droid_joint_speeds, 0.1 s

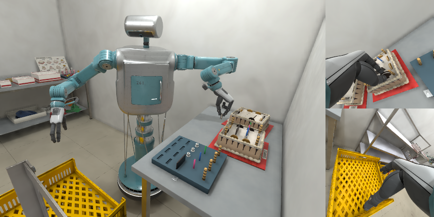R joints -37 45 37 123 54 -57 2, 325 -465 34, 0 0 -100, 100 0 0, 96, tips 15 -12 123, 21 106 124, 4 106 125. L joints 105 70 -103 127 55 -99 113, 437 373 172, 0 -1 -100, -55 -83 1, 0, tips 15 -36 124, 16 -55 125, 7 -45 63. Torso joints 314. Base. Camera 1135 -107 506, -90 20 -38, 19 98 5

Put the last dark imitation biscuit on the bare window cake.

[0.00, 0.00, 0.00, 0.00, 0.00, 0.00, 0.00, 0.00, 0.000, 0.000, 0.000, 0.000, 0.000, 0.000, 0.000, 0.000, 0.000, -0.03, 0.34, 0.10, -0.18, 0.07, -0.18, 0.17, 1.00, 0.000, 0.000, 0.000, 0.000, 0.000, 0.000, 0.000, 0.000, 0.000, 0.000, 0.000, 0.000, 0.00]
